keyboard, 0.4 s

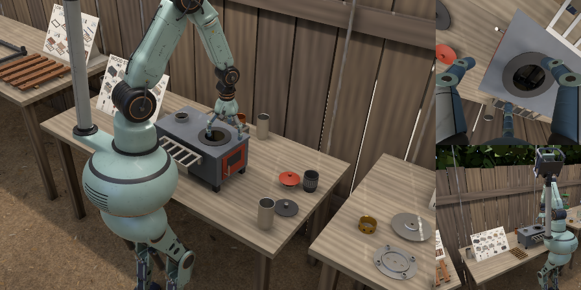R 34 990 1488, 0 100 0, -74 0 67, 124, tips 0 -70 147, 60 35 147, -60 35 147. Base. Camera 1902, 0 58 81, 100 0 0

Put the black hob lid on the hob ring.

> d89 f14 s70 q2 x29 thumb 0 8 0 index -13 -8 0 middle 13 -7 0
